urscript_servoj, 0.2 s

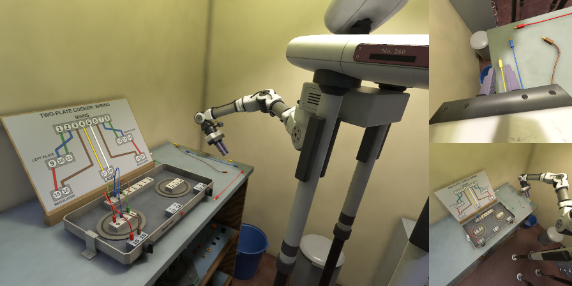R joints 24 99 -121 70 119 -109 9, 721 -18 43, -62 -33 -71, -48 88 1, 22. Torso joints 673. Base. Camera -227 710 539, 77 -53 -35, -54 -84 9
servoj([0.4267, 1.7319, -2.1192, 1.2180, 2.0699, -1.9063, 0.1514])
rq_move(203)
set_torso([0.673])
set_base([0.000, 0.000, 0.0000])

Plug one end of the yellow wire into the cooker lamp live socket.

servoj([0.4242, 1.7306, -2.1229, 1.2221, 2.0619, -1.9034, 0.1553])
